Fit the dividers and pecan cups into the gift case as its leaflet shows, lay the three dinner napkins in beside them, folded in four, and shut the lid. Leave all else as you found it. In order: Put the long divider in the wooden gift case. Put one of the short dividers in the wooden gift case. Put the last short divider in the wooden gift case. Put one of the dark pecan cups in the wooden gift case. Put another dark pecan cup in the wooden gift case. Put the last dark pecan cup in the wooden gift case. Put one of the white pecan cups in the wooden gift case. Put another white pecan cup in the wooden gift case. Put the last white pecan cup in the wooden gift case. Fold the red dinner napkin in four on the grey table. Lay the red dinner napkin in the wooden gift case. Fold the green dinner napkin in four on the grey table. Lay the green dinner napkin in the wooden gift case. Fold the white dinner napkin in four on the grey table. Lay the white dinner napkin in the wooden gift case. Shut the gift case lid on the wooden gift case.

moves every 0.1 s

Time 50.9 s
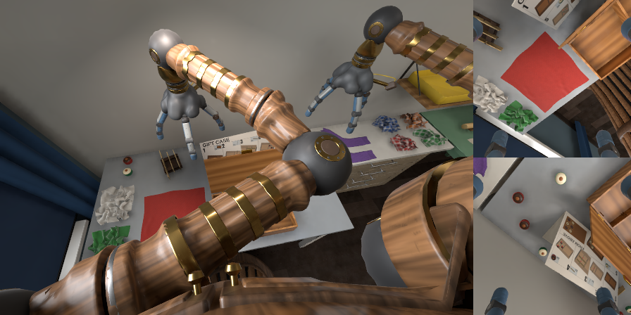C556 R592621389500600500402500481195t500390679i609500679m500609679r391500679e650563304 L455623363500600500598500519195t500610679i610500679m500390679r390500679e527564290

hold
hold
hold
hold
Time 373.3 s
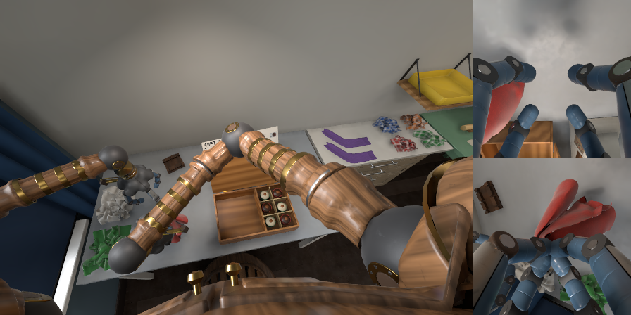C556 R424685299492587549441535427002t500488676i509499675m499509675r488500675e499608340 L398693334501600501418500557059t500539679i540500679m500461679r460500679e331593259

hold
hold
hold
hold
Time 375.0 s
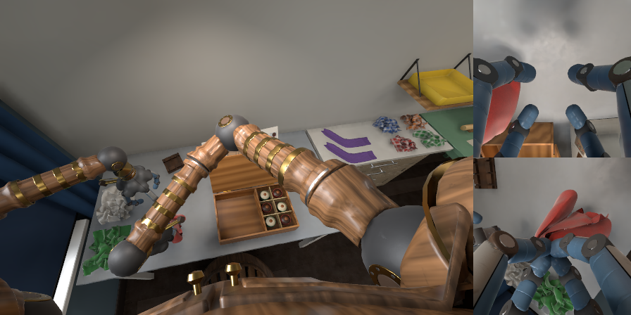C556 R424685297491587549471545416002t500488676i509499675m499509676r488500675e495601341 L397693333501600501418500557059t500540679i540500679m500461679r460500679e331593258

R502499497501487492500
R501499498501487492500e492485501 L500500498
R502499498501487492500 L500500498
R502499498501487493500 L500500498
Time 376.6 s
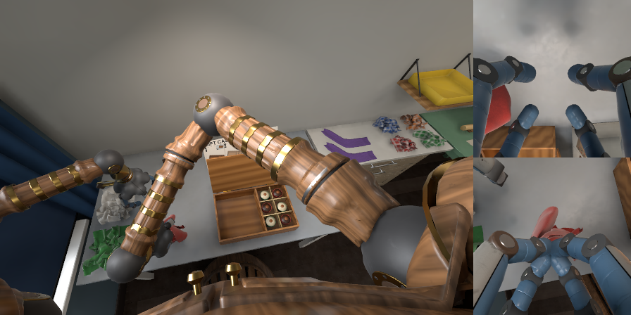C556 R425685294492587549565542436002t500488676i509499675m499509676r488500675e483582339 L394695331501600501418500557059t500539679i540500679m500461679r460500679e330593255

R501499498501487493500
R502499497501489494500 L500500498
R502499498501491495500
R502499498501493496500
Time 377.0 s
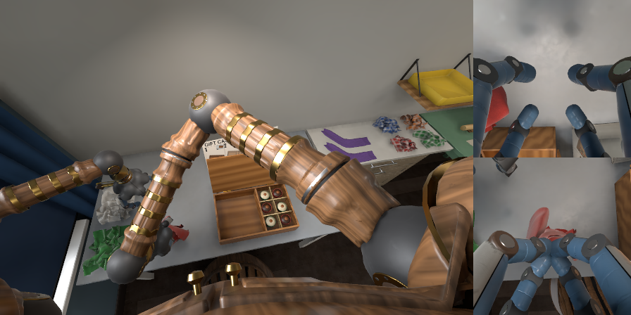C556 R425685294492587549578537449002t500488676i509499675m499509676r488500675e481578338 L393695331501600501418500557059t500539679i540500679m500461679r460500679e330593254

R501499499501495497500 L501499499
R501499499
R501499499500499500500
L501499499
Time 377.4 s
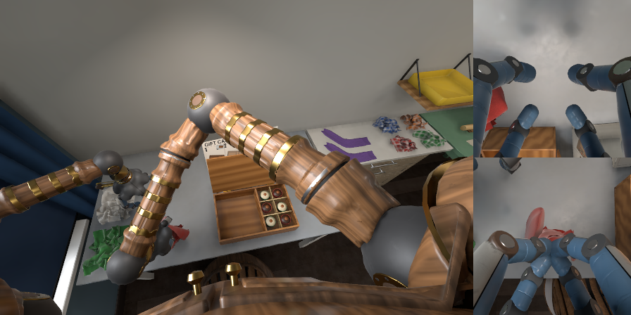C556 R425685294491587549580535452002t500488676i509499675m499509676r488500675e481577337 L393695331501600501418500557059t500539679i540500679m500461679r460500679e330593254

hold
hold
hold
hold
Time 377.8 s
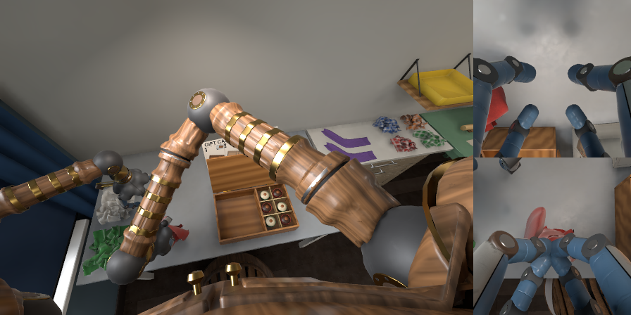C556 R425685294491587549580535452002t500488676i509499675m499509676r488500675e481577337 L393695331501600501418500557059t500540679i540500679m500461679r460500679e330593254

hold
hold
hold
hold
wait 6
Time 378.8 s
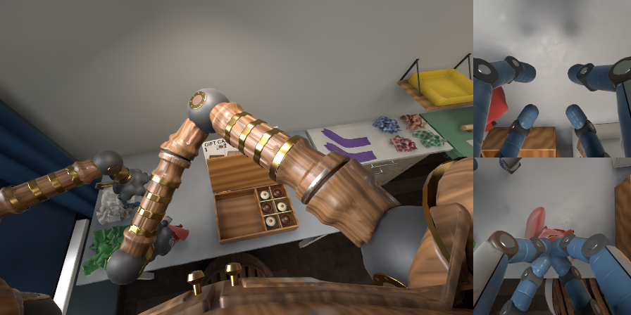C556 R425685294491587549580535452002t500488676i509499675m499509676r488500675e481577337 L393695331501600501418500557059t500539679i540500679m500461679r460500679e330593254

L502499498499500500500t500501500i501500500m500498500r499500500
L503499498497500500500t500505500i505500500m500495500r495500500
L505500498496500500500
L508501497494500499500
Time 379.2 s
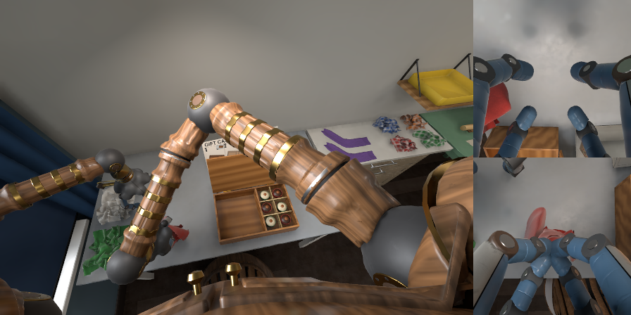C556 R425685294491587549580535452002t500488676i509499675m499509676r488500675e481577337 L394695330501600497418502557067t500544679i544500679m500457679r457500679e331593256

L511501495491500498500
L512501494490500498500m500499500
L513501494488501498500
L514501493487501498500
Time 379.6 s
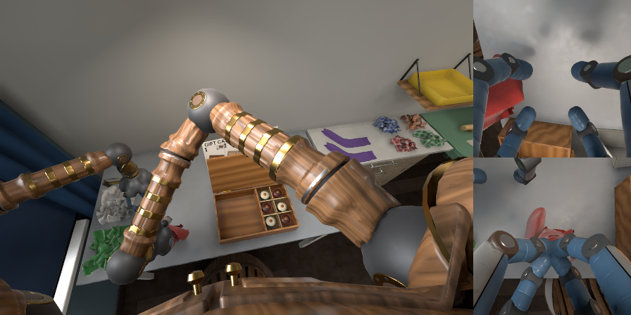C556 R425685294491587549580535452002t500488676i509499675m499509676r488500675e481577337 L400696327504598479419516556069t500544679i545500679m500455679r455500679e333594264

L515502494487500498500
L515502493486500498500
L514502493486500498500
L514502493487500498500
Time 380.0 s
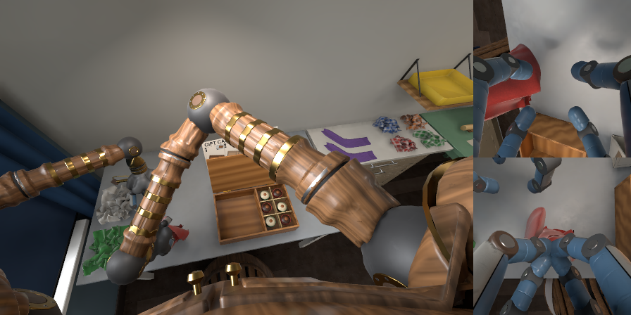C556 R425685293491587549580535452002t500488676i509499675m499509676r488500675e481577337 L405697324507592462419528552070t500544679i545500679m500455679r455500679e338597275

L514502493487500498500
L514502493487500498500
L514502493488500498500
L513502494489500498500
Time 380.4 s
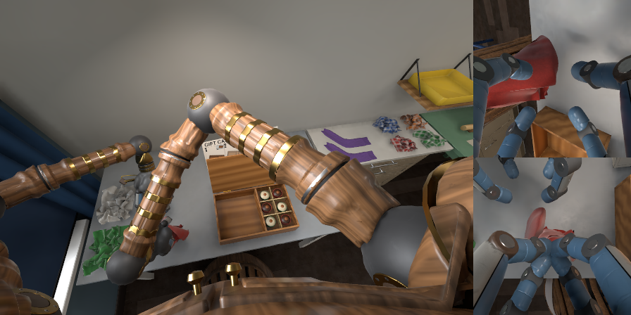C556 R425685293491587549580535452002t500488676i509499675m499509676r488500675e480577337 L411698320511581443421542544070t500544679i545500679m500455679r455500679e344602283

L510502495491500499500
L508501496493500499500
L506500497495500499500e507502510
L504500498497500499500
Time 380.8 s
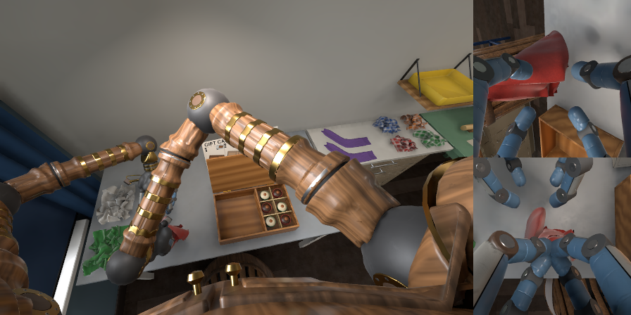C556 R425685293491587549580535452002t500488676i509499675m499509676r488500675e480577337 L414699318512575435421547540070t500544679i545500679m500455679r455500679e348604287

hold
hold
hold
L501501497t500495500i495500500m500505500r505500500
L502502496
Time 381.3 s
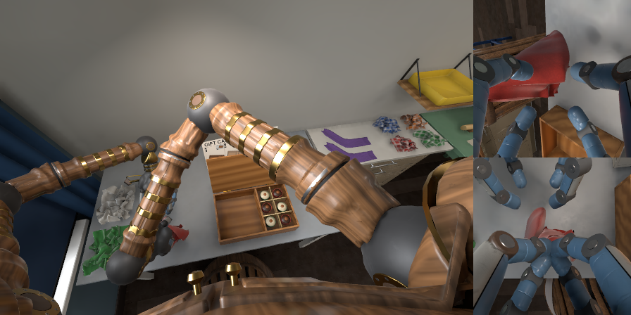C556 R425685293491587549580535452002t500488676i509499675m499509676r488500675e480577337 L414699318512575434422548540065t500542679i543500679m500457679r457500679e349604287

L502505494t500499500i497500499m500501500r502500500
L502507492t500495498i492500497m500506498r507500498
L503509490t500499500i499500500m500501500r501500500
L503511489
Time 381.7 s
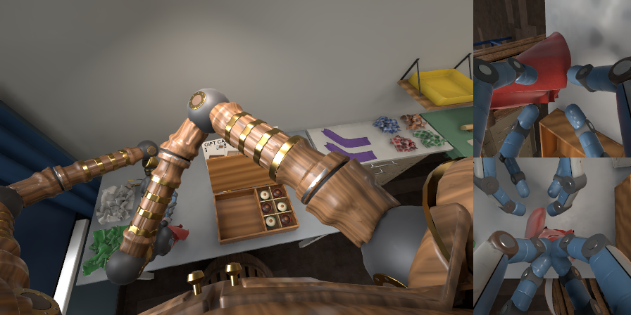C556 R425685293491587549580535452002t500488676i509499675m499509676r488500675e480577337 L415703314512575434422548540058t500538678i538500678m500461678r462500678e349606286

L502512488
L502511488t500501500
L502510490
L502508491
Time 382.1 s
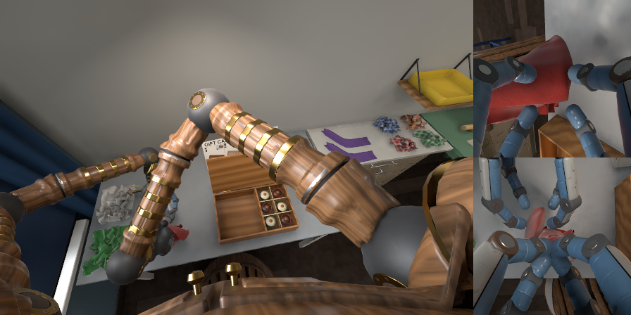C556 R425685293491587549580535452002t500488676i509499675m499509676r488500675e480577337 L415708310512574434422548540060t500540679i539500679m500460679r461500679e349610283

L502506493
L502503496
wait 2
L501499499t500499500i498500500m500501500r501500500
Lt500495500i495500500m500504500r505500500
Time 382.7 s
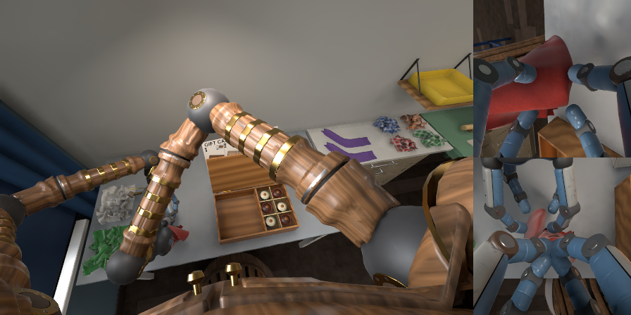C556 R425685293491587549580535452002t500488676i509499675m499509676r488500675e480577337 L416710309512575435422548540060t500540679i539500679m500460679r461500679e349611282

Li495500500
Lt500495500i494500500m500505500r505500500
Lt500495500i494500500m500505500r505500500
Lt500495500i494500500m500505500r505500500
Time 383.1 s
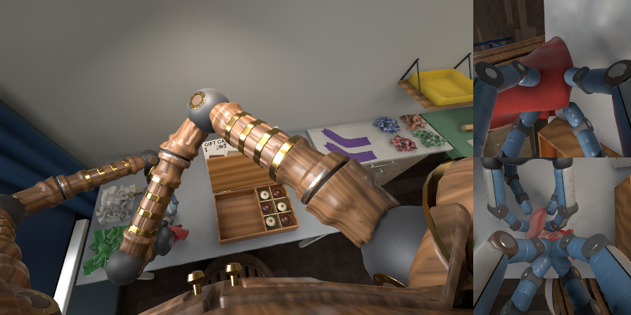C556 R425685293491587549580535452002t500488676i509499675m499509676r488500675e480577337 L416710309512575435422548540048t500533679i532500679m500466679r467500679e349611282

Lt500495500i494500500m500505500r505500500
Lt500495500i494500500m500505500r505500500
Lt500495500i494500500m500505500r505500500
Lt500495500i494500500m500505500r505500500
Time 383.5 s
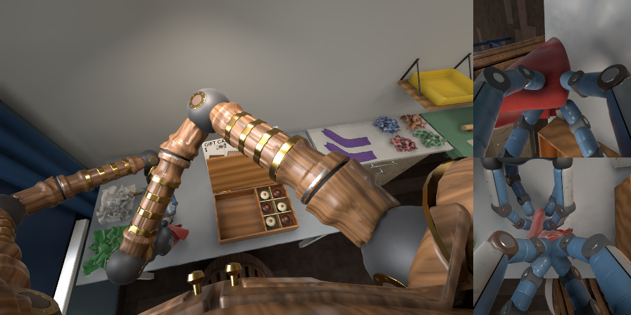C556 R425685293491587549580535452002t500488676i509499675m499509676r488500675e480577337 L415710309512575435422548540037t500527679i526500679m500471679r472500679e349611282

Lt500495500i494500500m500505500r505500500
Lt500495500i494500499m500505500r506500500
Lt500495500i493500499m500505500r506500500
Lt500495500i494500500m500505500r506500500
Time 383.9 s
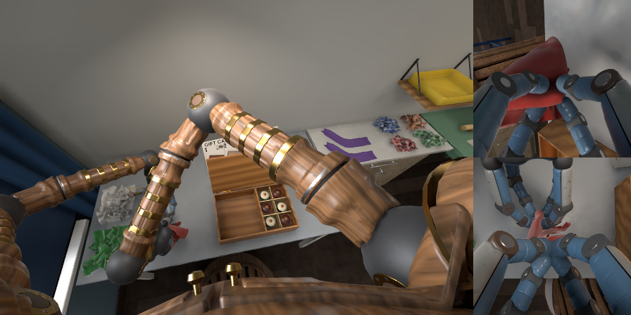C556 R425685293491587549580535452002t500488676i509499675m499509676r488500675e480577337 L416710309512575435422548540023t500520679i518500679m500477679r479500679e349611282

Lt500495500i495500500m500506500r506500500
Lt500495500i494500500m500506500r507500499
Lt500494500i494500500m500506500r508500499
Lt500494499i493500499m500506499r507500499
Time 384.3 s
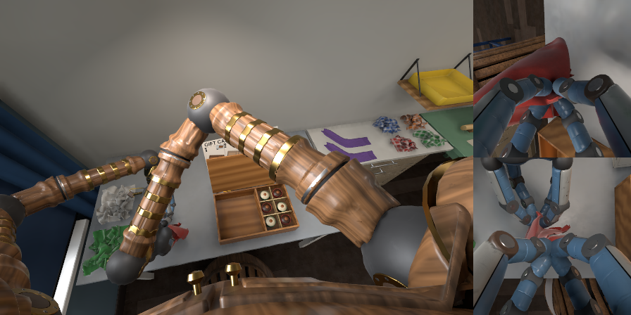C556 R425685293491587549580535452002t500488676i509499675m499509676r488500675e480577337 L416710309512575435422548540013t500515679i513500680m500483680r484500680e349611282

Lt500494499i492500500m500507499r508500499
Lt500493499i491500500m500509498r507501498
Lt500497499i490499498m500506497
Lt500491495i483499493m500515492r516501492
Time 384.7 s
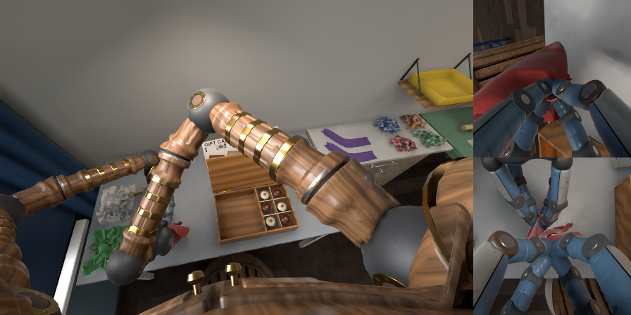C556 R425685293491587549580535452002t500488676i509499675m499509676r488500675e480577337 L416710309512575435422548540009t500512681i510501683m499483682r485499682e349611282

Lt500485491i475499487m501524486r525501486
Lt500482489i469499482m501528483r529501482
hold
hold
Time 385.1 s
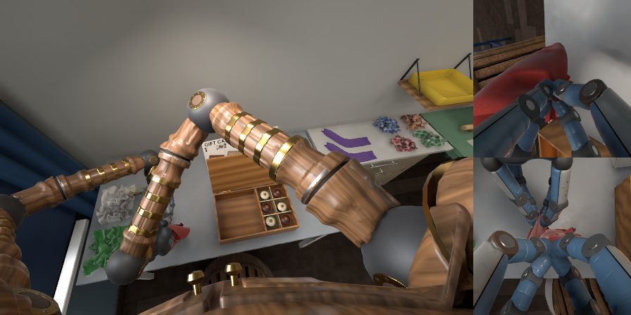C556 R425685293491587549580535452002t500488676i509499675m499509676r488500675e480577337 L416710309512575435422548540007t500511680i509501683m498485681r486498682e349611282

hold
hold
hold
hold
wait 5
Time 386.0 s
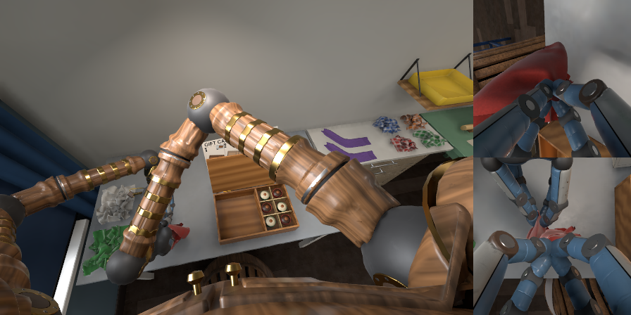C556 R425685293491587549580535452002t500488676i509499675m499509676r488500675e480577337 L416710309512575435422548540007t500511680i509501683m498485681r486498682e349611282

hold
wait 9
R501500499500502501500 L501499500501500501500
R501500499500504503500 L501498502502500501500
R502500499500506504500e502501502 L501496503503500501500
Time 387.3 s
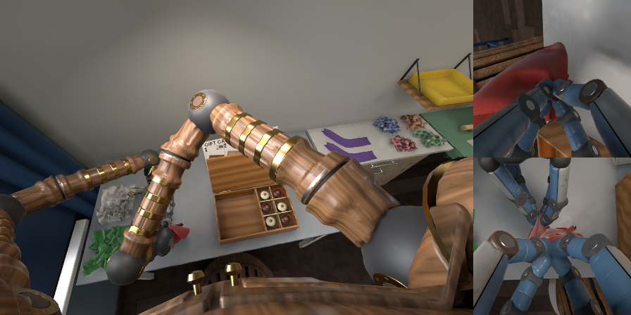C556 R425685293491587549578537449002t500488676i509499675m499509676r488500675e481578337 L415709309512576436421547540007t500511680i509501683m498485681r486498682e348610282

R502501499499508505500 L501495505504500501500
R501502499499510505500 L501495506504500500500
R501502500499512506500 L501495507504500500500e498493502
R502502500499512507500 L501494507505500501500
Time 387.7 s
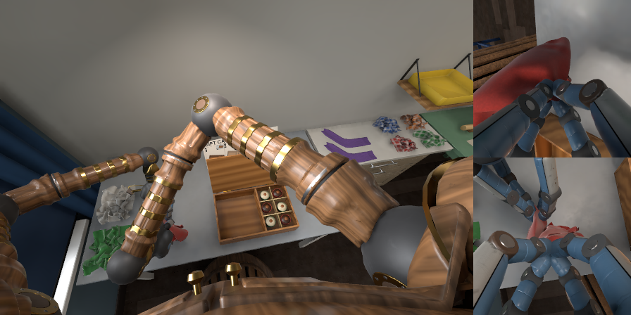C556 R425686294492587549564542436002t500488676i509499675m499509676r488500675e482581338 L415708313511580441421543543007t500511680i509501683m498485681r486498682e347608282

R502502499499512508500 L501494507506500502500
R501502499499513508500 L501494507506500501500
R501502499499513507500 L502493507506500501500
R501502499499512507500 L502493506506500501500
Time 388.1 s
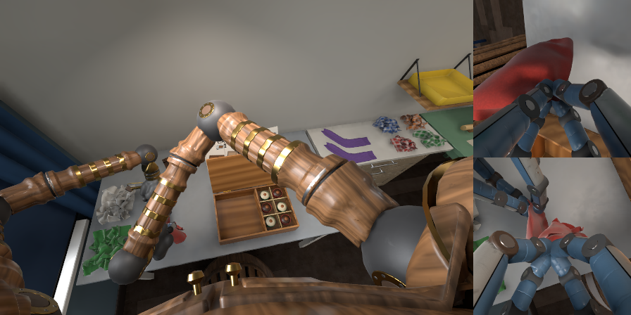C556 R425688294492587549545547424002t500488676i509499675m499509676r488500675e484587338 L415705317509585449420537547007t500511680i509501683m497485681r486498682e345605281

R502502499498512507500 L502493505507500501500
R502502499498513507500 L502493505507500501500
R501503500497513507500 L503493504507500501500
R501504500497512506500e508509503 L503493504507500502500
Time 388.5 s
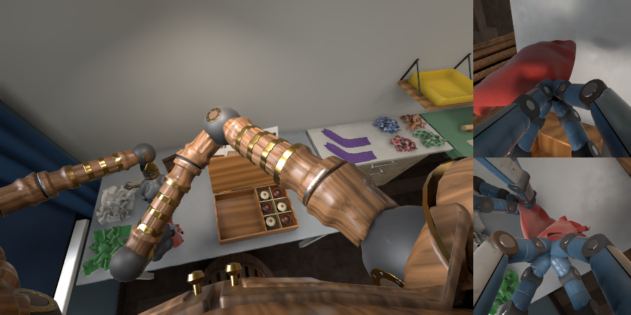C556 R425689294492588547524548415002t500488676i509499675m499509676r488500675e488592339 L416703319508590458420531551006t500511680i509501683m497485681r486498682e343603279

R501503500497512506500e507509502 L503493504507500502500
R501502499497513507500 L503493504507500501500
R501503499497513507500 L503494503507500501500
R501503500497513506500 L503494503507500501500
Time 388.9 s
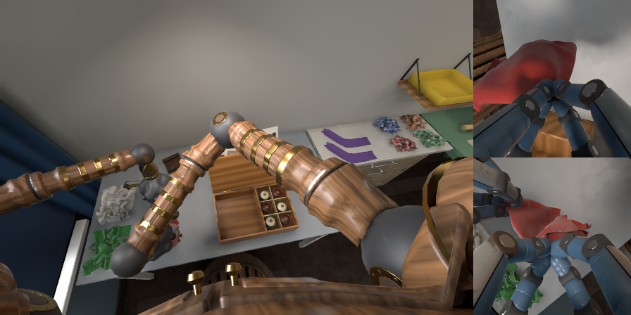C556 R425691294493589544502545410002t500488676i509499675m499509676r488500675e492597340 L417700322506595468419523554006t500511680i509501683m497485681r486498682e341601277

R501503500497513506500 L504494502507500501500
R501502500497512506500 L504493501508500501500
R502503500496512505500 L503494500508499502500e495494494
R501502500495513505500 L503494499507499502500
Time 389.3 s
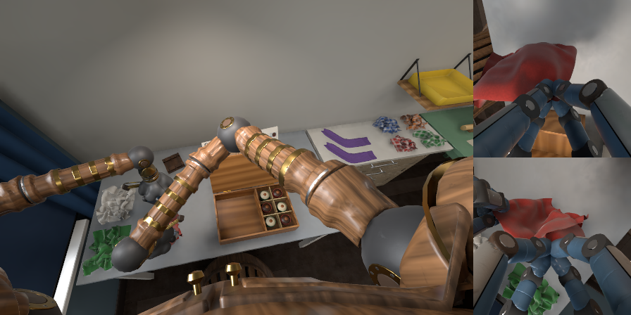C556 R425692294494591541483540410002t500488676i509499675m499509676r488500675e496603340 L417698323504597478418516556006t500511680i509501683m497485681r486498682e339599274

R501502500495513505500 L504494500507500501500
R502503500495513504500e510509502 L504495500507500501500
R501503500495513504500 L503495499507500501500
R501502500495513504500 L503494499507500501500
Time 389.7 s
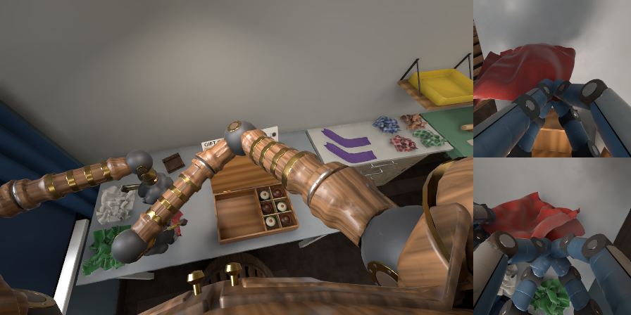C556 R425693294495594535462531413002t500488676i509499675m499509676r488500675e501608341 L418696324503599488418509557006t500511680i509501683m497485681r486498682e337598271

R501502500495512504500 L504494500507500501500
R501502500495510504500 L504495500506500501500
R502502500496509503500 L503496499505500501500
R502502499497507502500 L503497499504500501500
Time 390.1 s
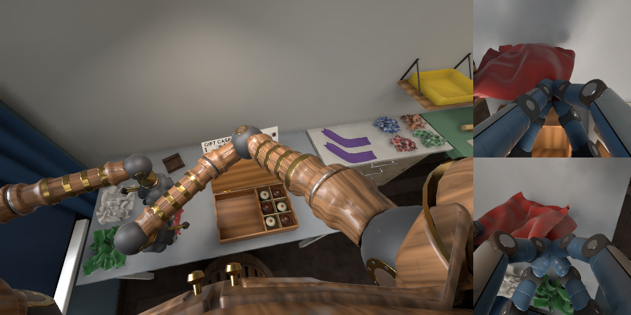C556 R425695294496596529446522418002t500488676i509499675m499509676r488499675e506613341 L419694324501600498418502557006t500511680i509501683m497485681r486498682e336597269

R501500499498504502500 L502498499
R501500500499503501500 L502498499501500501500
hold
L501499499501500500500
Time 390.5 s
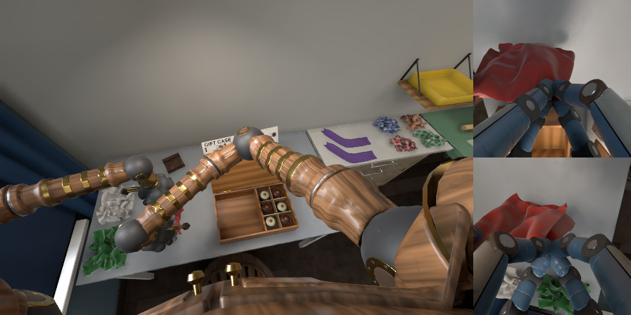C556 R425695294496596527442520421002t500488676i509499675m499509676r488499675e507614341 L419694324500600500418500557006t500511680i509501683m497485681r486498682e336597269

R501499498
hold
hold
hold
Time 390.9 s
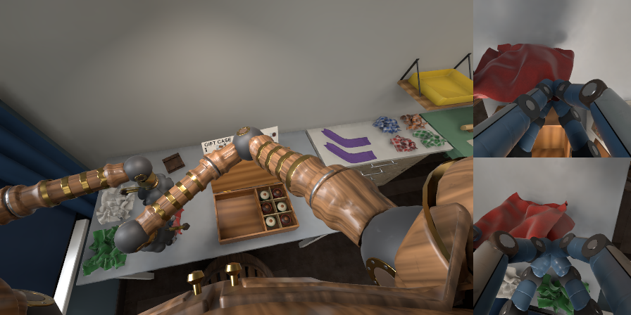C556 R425695294496596527442520421002t500488676i509499675m499509676r488499675e507614341 L419694324500600501418500557006t500511680i509501683m497485681r486498682e336597268

hold
hold
hold
hold
hold
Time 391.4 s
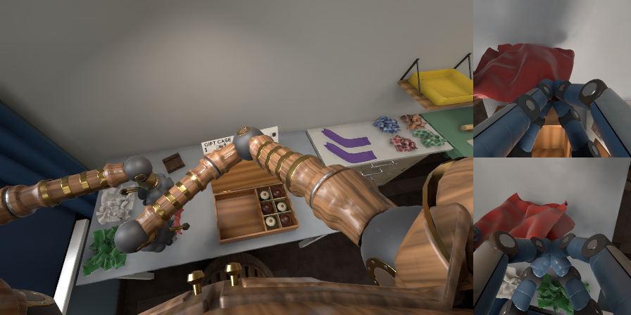C556 R425695294496596527442520421002t500488676i509499675m499509676r488499675e507614341 L419694324500600501418500557006t500511680i509501683m497485681r486498682e336597268

hold
hold
R503500500 L503500500
R505501500 L505502500499500500500
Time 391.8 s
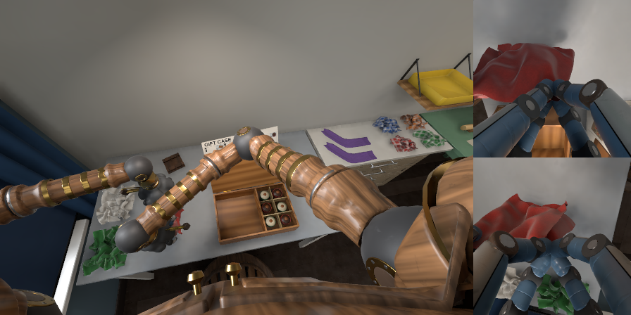C556 R426695294496596527442520421002t500488676i509499675m499509676r488499675e508614341 L420694325500600501418500557006t500511680i509501683m497485681r486498682e336598268

R507503499499500500500 L507503500
R509505499498500500500 L510505500499500500500
R513507500497500500500 L513507500498500500500
R516509501497500500500 L516509500497500500500
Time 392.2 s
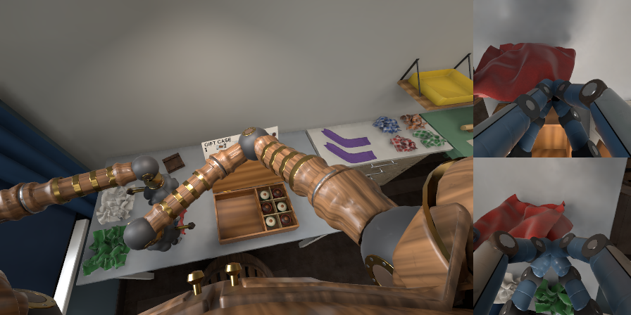C556 R430698295496597524442517420002t500488676i509499675m499509676r488499675e512616342 L424697325501600498418502557006t500511680i509501683m497485681r486498682e338600272

R518510500496500500500 L518510501497500499500
R519511500496500499500e518503506 L519511502497500499500
R519511500496500499500 L519511502497500500500
R519511500496500499500 L519511500497500500500
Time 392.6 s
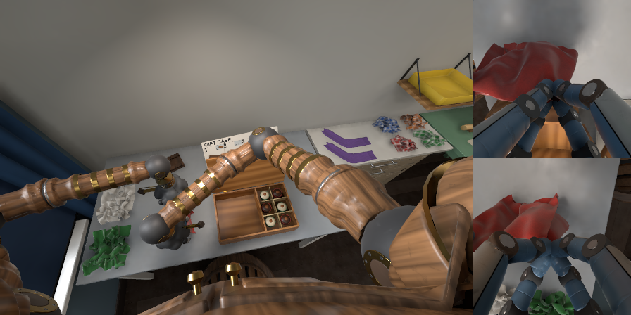C556 R438703294497598518442513419002t500488676i509499675m499509676r488499675e520618344 L432702325501600492418505557006t500511680i509501683m497485681r486498682e344606279

R520511500496500499500 L519511501497500499500
R520511500496500499500 L520511501497500499500
R520510501496500499500 L520510502497500500500
R520510502496500499500 L520510502498500500500
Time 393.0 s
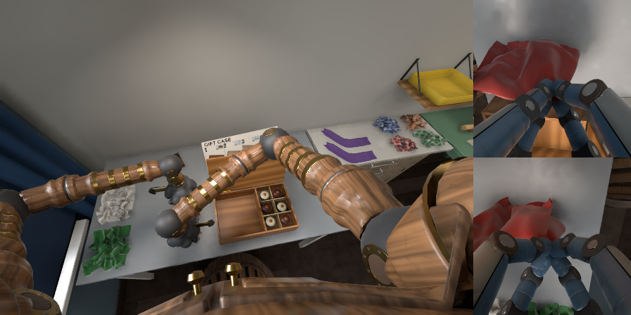C556 R446709295498599512443508419002t500488676i509499675m499509676r488499675e529621345 L440707326502599487418509557006t500511680i509501683m497485681r486498682e350611285

R521510502 L521510502499500499500
R521510501 L520509502
R520509501 L520508502500500500500
R520508502 L521508502
